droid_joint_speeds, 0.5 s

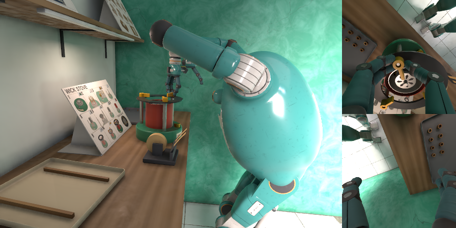R joints 135 93 -99 118 115 -90 54, 401 -294 257, -1 0 -100, 100 -7 -1, 126, tips 0 -86 139, 12 85 140, -12 84 140. L joints 131 30 -85 91 -69 83 -132, 418 -79 219, 4 1 -100, -79 62 -2, 17, tips 0 19 145, 12 -16 146, -12 -16 146. Torso joints 435. Base. Camera 32 993 386, 33 -91 -24, -94 -35 4

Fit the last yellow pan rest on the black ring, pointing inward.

[0.00, 0.00, 0.00, 0.00, 0.00, 0.00, 0.00, 0.00, 0.000, 0.000, 0.000, 0.000, 0.000, 0.000, 0.000, 0.000, 0.000, 0.03, 0.01, 0.03, -0.03, 0.03, 0.05, -0.02, 0.80, 0.000, 0.003, 0.000, 0.000, -0.005, 0.000, 0.000, -0.005, 0.000, 0.000, 0.000, 0.000, 0.000]
